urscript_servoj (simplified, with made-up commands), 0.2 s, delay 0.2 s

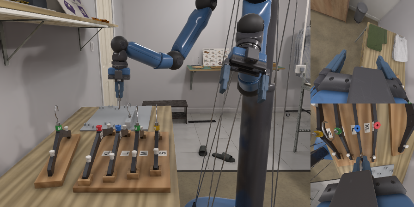R joints -20 32 81 0 -109 -56, 590 -31 270, 6 1 -100, 97 -24 5, 8. L joints 52 0 140 0 -100 25, 335 539 377, 40 51 -77, 91 -31 27, 94. Torso joints 828. Base. Camera 731 1122 528, -25 -93 -25, -96 26 -2
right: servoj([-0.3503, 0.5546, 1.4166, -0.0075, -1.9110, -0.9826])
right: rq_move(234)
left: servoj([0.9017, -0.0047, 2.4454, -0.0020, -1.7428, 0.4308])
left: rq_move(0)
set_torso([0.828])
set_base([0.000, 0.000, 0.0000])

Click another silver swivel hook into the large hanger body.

right: servoj([-0.4595, 0.7420, 1.0195, -0.0069, -1.7576, -0.8228])
right: rq_move(255)
left: servoj([0.9016, -0.0055, 2.4476, -0.0017, -1.7440, 0.4309])
set_base([0.000, 0.000, -0.0002])
